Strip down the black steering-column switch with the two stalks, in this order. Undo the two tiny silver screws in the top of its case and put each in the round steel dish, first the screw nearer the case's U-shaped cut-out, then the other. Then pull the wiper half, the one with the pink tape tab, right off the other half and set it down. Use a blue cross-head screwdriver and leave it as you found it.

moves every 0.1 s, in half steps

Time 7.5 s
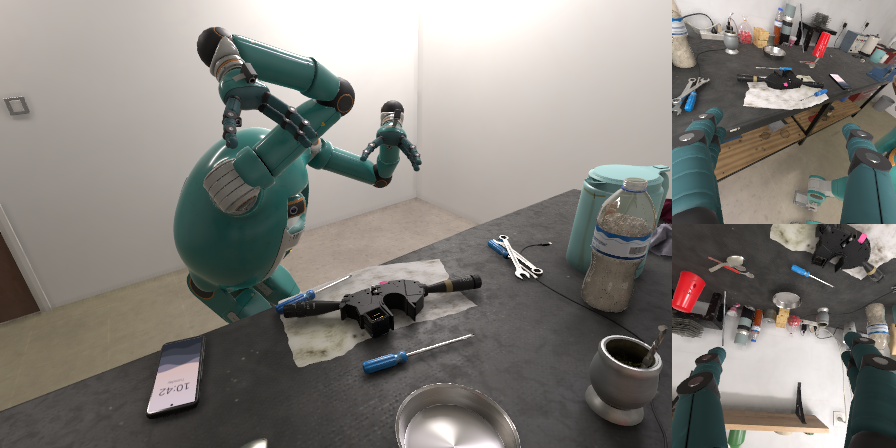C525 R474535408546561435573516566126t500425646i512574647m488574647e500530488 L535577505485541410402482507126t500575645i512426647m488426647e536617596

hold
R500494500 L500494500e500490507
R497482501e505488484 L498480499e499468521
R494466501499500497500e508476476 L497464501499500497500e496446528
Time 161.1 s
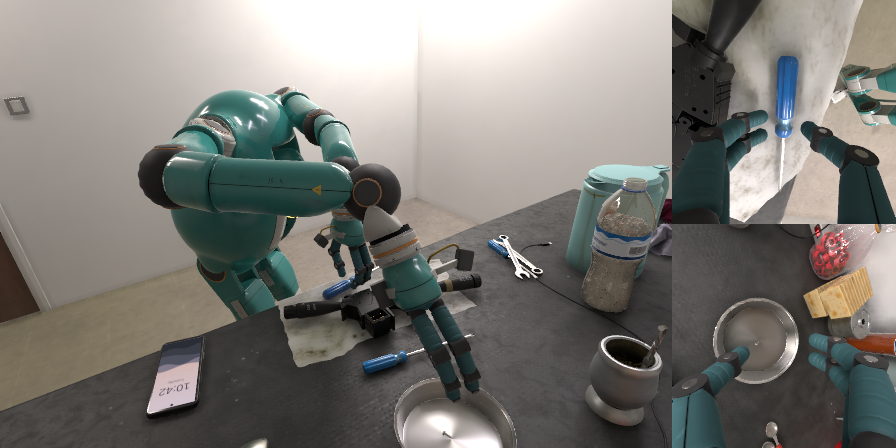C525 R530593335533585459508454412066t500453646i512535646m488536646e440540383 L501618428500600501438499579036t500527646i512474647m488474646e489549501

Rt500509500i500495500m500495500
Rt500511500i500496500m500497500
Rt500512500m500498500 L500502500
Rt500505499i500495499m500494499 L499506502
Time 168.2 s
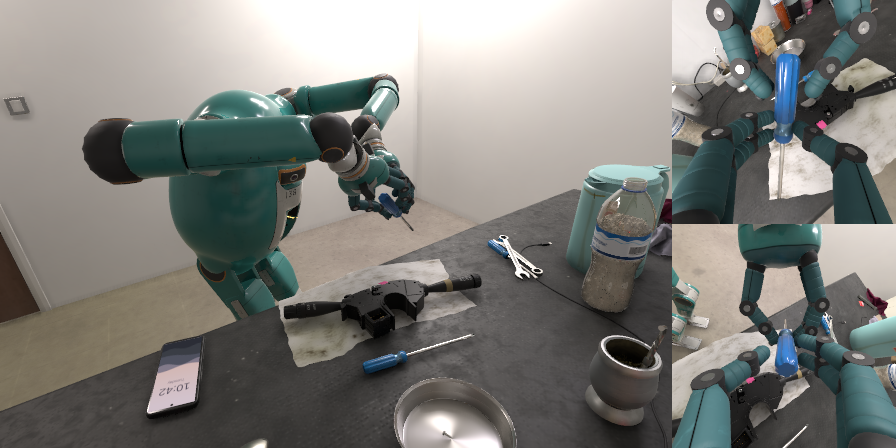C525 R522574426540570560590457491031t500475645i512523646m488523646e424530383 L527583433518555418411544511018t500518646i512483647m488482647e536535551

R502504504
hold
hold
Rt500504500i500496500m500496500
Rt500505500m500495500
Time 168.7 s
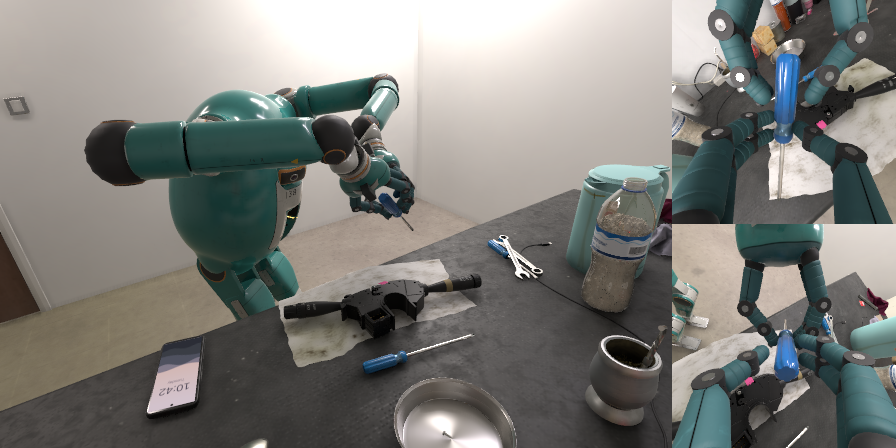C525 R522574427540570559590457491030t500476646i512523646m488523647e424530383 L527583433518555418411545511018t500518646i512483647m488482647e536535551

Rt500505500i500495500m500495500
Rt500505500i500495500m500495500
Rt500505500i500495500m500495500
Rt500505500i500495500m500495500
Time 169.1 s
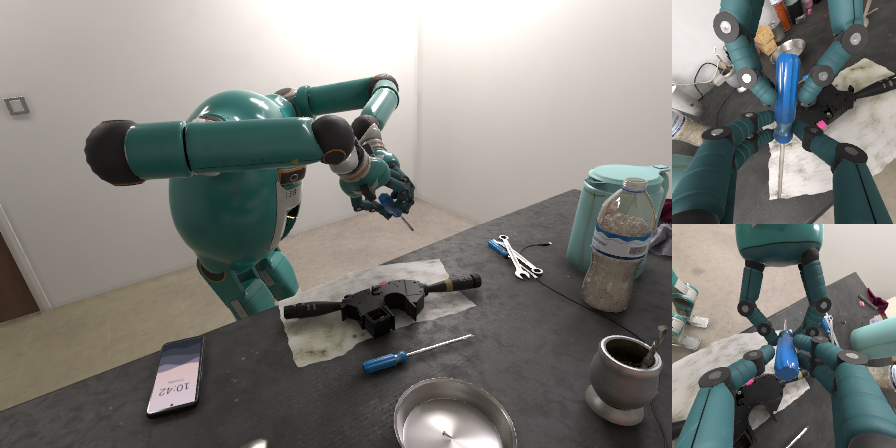C525 R522574427540570559590457491018t500482645i512517646m488517647e424530383 L527583433518555418411544511018t500518646i512483647m488482647e536535551

Rt500505500i500495500m500495500
Rt500499500i500495500m500500499
Rt500502499i500499500m500498499
Rt500512495i500493497m500491497
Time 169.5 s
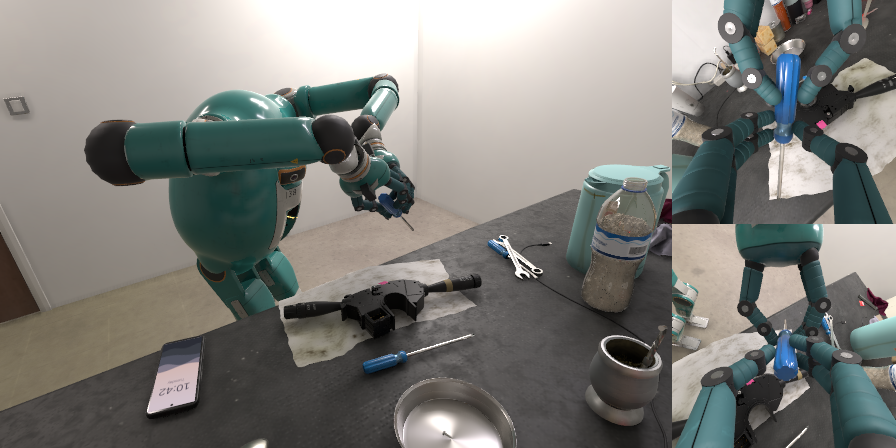C525 R522574427540570559590456491015t500483646i512514647m488516647e424530383 L527583433518555418411544511018t500518646i512483647m488483647e536535552

Rt500520491i500488494m500485494
Rt500520491i500487494m500485494
Rm500485494
hold
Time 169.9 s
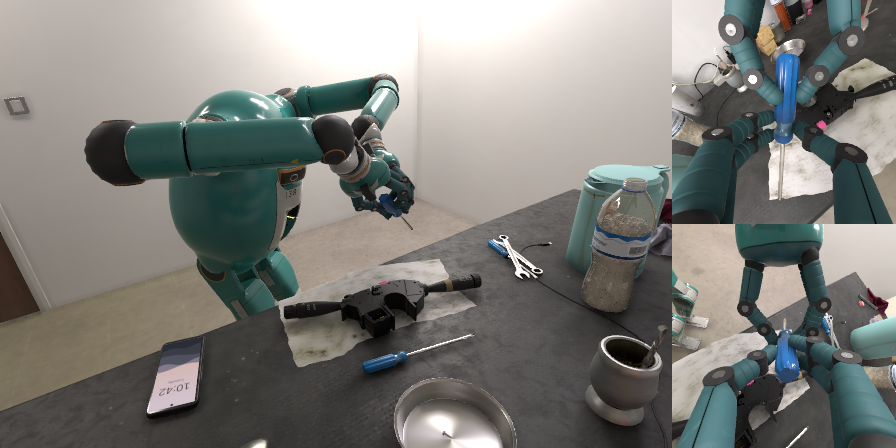C525 R522574427540570559590457491011t500485645i512512646m488515646e424530383 L527583433518555418411544511018t500518646i512483647m488483647e536535551

Rt500518492
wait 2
Lt500494498i500505499m500504499
Lt500501500i500501500m500501500
Lt500502500i500499500m500498500
Lt500502500i500497500m500497500
Lt500503500i500496500m500496500
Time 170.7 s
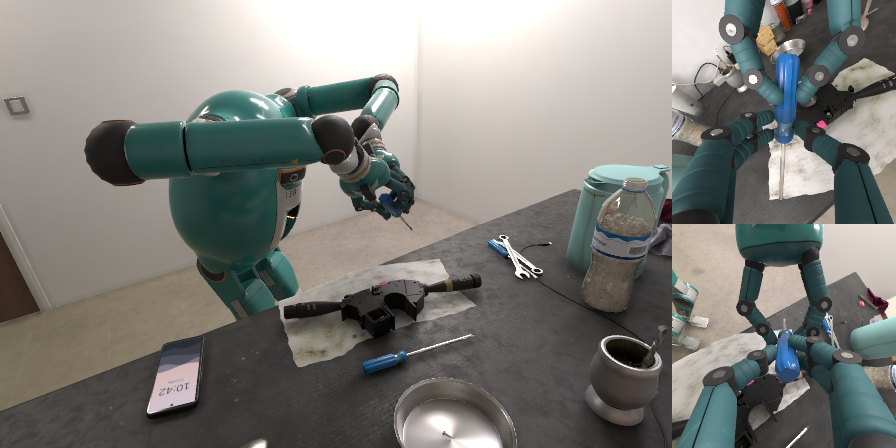C525 R522574427540570559590457491011t500486645i512512646m488515646e424530383 L527583433518555418411544511021t500520646i512482647m488482647e536535552

Lt500507500i500492500m500492500
Lm500494500
Lt500504499i500496499
hold
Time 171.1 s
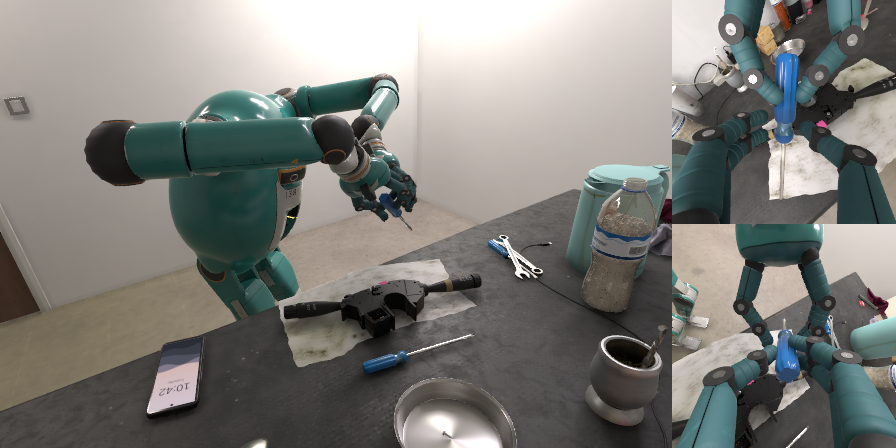C525 R522574427540570559590457491011t500486645i512512646m488515646e424530383 L527583433518555418411544511034t500526646i512475647m488475647e536535552

hold
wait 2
L497492512
L496484526
L494474536
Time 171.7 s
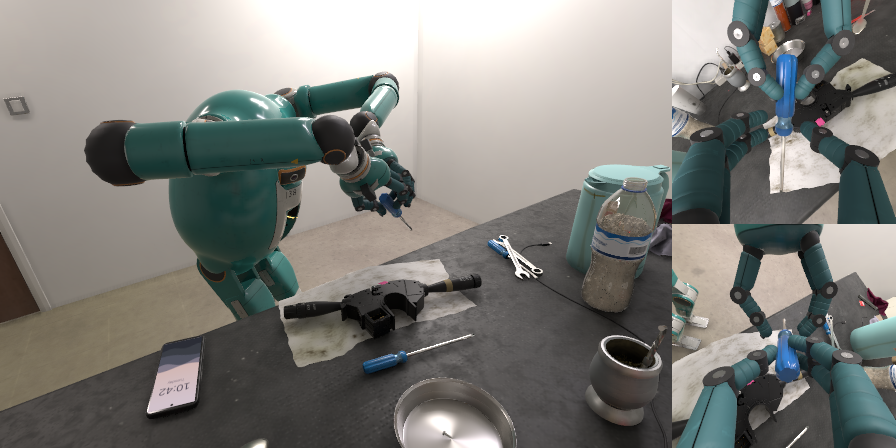C525 R522574427540570559590457491011t500486645i512512646m488515646e424530383 L526581436518555418411545511035t500527645i512474646m488474647e537534554

L491470541
L491472541
R498498499501502503500 L492478535502500501500e501472532
R496494495501518517500 L500496514505502508500
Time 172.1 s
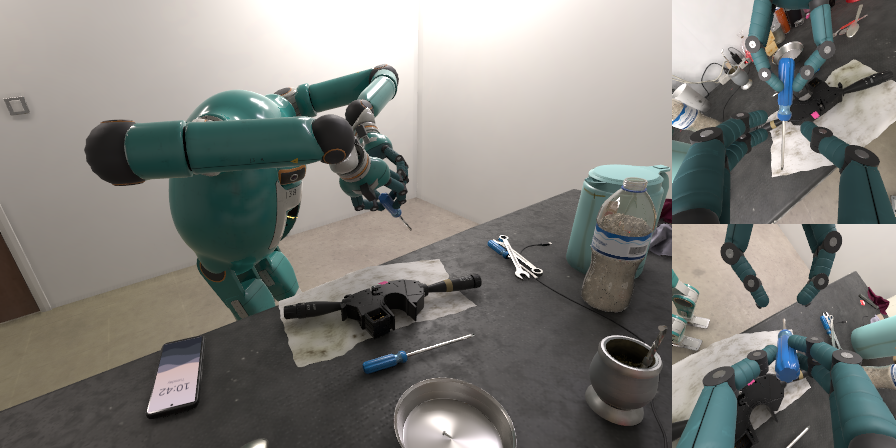C525 R522574427539571559590459489011t500486645i512512646m488515646e424530383 L524575445517556419411544511035t500527645i512474646m488474647e538529562

R494488491502536530500 L507512493506506513500
R494486491504542538500 L511522483507506516500
R494484491504544538500t500519491i500487494m500483493e510484504 L511522483508506517500
R494484491504544538500t500521489i500485493m500481492e511488502 L511522483508506517500
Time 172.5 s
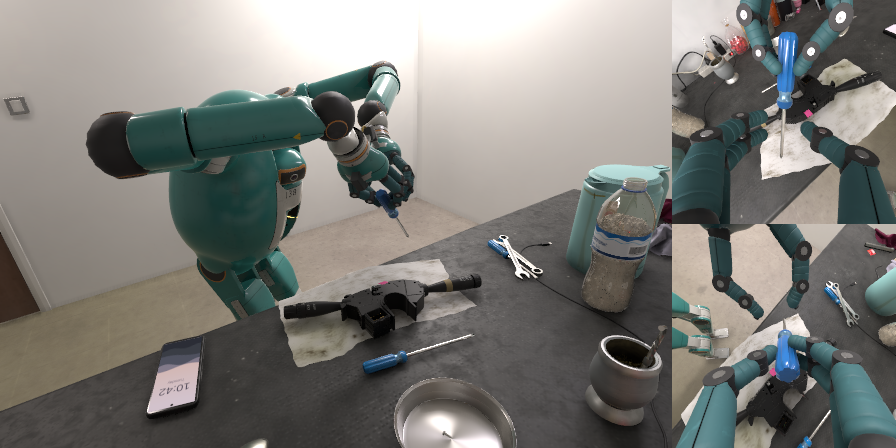C525 R520572425536579550591482463011t500486645i512512646m488515646e425528384 L526579442508561421407533516035t500527645i512474646m488474647e537527560

R492484490504546538500t500524488i500483492m500479491 L512520481509504515500
R492488490504546538500t500525487 L512524481509504515500
R494486491502546534500t500524487i500483492m500478490 L512522481507504516500
R494486491500548531500 L512524484507504516500
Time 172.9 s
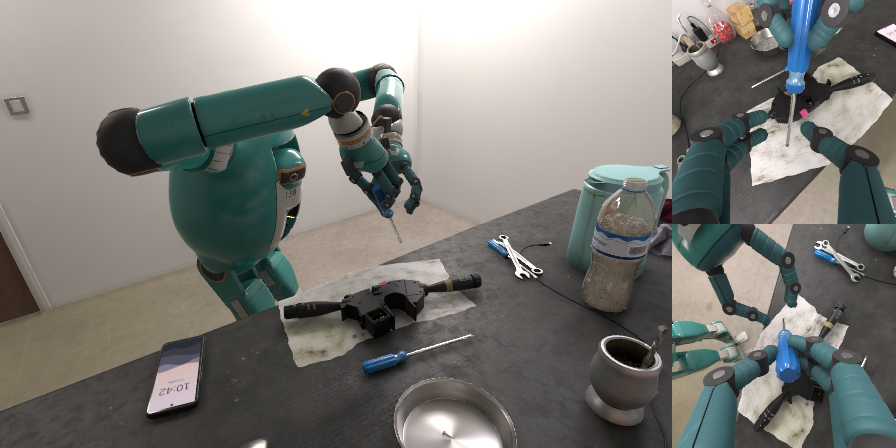C525 R518569422528587540575506434010t500486645i512512646m488515646e429527384 L528584438498566425404521521035t500527645i512474646m488474647e536528555

R494486491498552529500 L511522483508506517500
R493486493499552528500 L509522482507506516500
R494486491499552528500 L507524481506504513500
R494486491496552528500 L506524483506504513500
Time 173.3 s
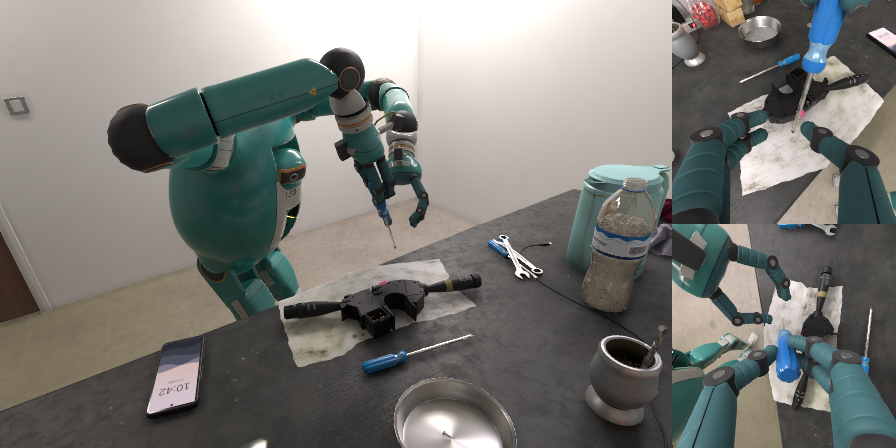C525 R517566420521594527537518409010t500486645i512512646m488515646e433526384 L530590434486570430404507526035t500527645i512474646m488474647e536538550

R494486491495552527500 L506522483504504512500
R493488493495552523500 L505524482504502509500
R492486490494554520500 L500524481504500505500
R492486490491554518500 L497522479502500504500
